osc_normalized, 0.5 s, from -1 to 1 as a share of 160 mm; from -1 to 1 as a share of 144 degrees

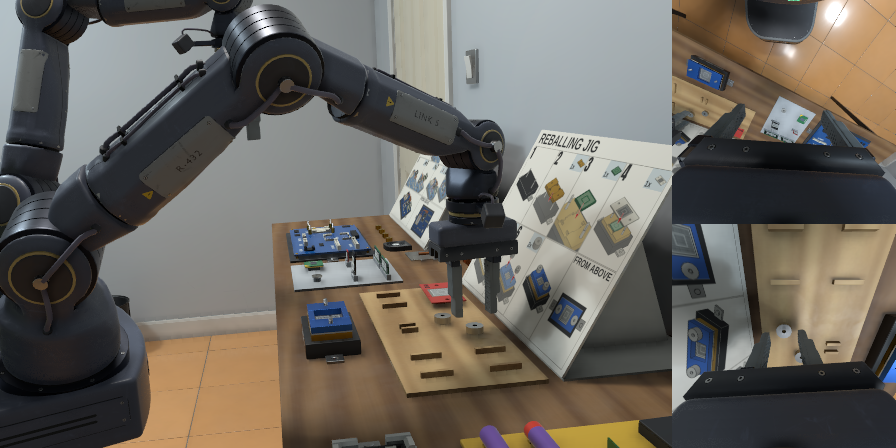R 579 -327 47, 0 0 -100, -95 30 0, 39. L 396 47 294, 0 0 -100, 0 100 0, 110. Camera -1 -1025 349, 46 87 -19, 88 -48 -6

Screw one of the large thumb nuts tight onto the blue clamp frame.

[0.003, 0.000, -0.138, 0.000, 0.000, 0.000, 0.29, 0.000, 0.000, 0.000, 0.000, 0.000, 0.000, -1.00]
